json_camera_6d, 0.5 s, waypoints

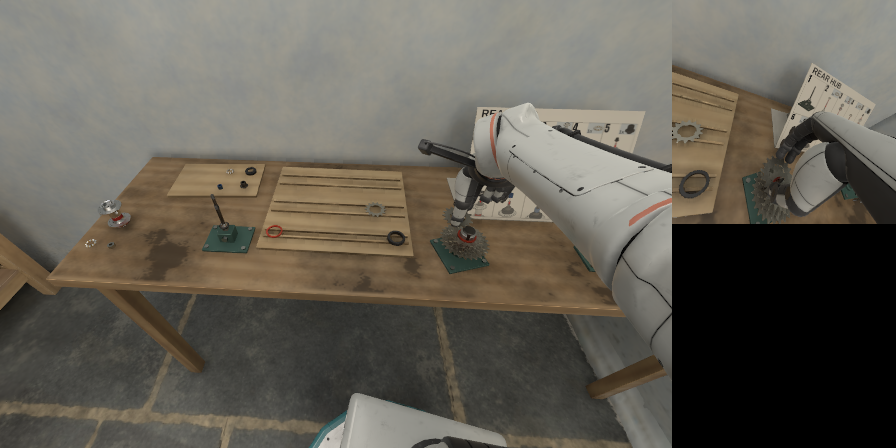R 289 -31 676, -1 68 74, 52 -62 58, 44, tips 21 34 176, 33 97 177, 9 101 178, -15 61 80, -32 60 73. Base. Camera 604, 0 -69 -72
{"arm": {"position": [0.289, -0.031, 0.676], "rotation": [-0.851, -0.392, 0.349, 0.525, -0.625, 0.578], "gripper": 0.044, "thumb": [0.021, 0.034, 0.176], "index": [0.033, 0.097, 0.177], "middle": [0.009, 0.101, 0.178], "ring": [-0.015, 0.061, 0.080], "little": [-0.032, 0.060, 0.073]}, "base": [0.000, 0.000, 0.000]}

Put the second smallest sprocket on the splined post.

{"arm": {"position": [0.312, -0.007, 0.671], "rotation": [-0.850, -0.384, 0.361, 0.527, -0.619, 0.582], "gripper": 0.030, "thumb": [0.023, 0.051, 0.172], "index": [0.032, 0.092, 0.177], "middle": [0.008, 0.093, 0.176], "ring": [-0.015, 0.061, 0.080], "little": [-0.031, 0.059, 0.074]}, "base": [0.000, 0.000, 0.000]}
